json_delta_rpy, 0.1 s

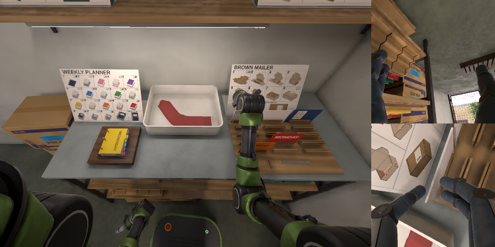R 671 -238 949, 41 -35 -84, -84 -50 -20, 21, tips 0 -20 145, 12 18 147, -12 18 147. L 159 365 460, 9 49 -87, -89 44 16, 126, tips 0 75 145, 12 -74 147, -12 -74 147. Base. Head 6 53. Camera 106 8 1522, 60 6 -80, 10 -100 0

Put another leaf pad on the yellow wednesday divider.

{"right": {"position": {"x": 3.7, "y": -9.8, "z": -1.3}, "rotation": {"roll": 3.0, "pitch": 3.3, "yaw": -3.7}, "grip": 0.16}}
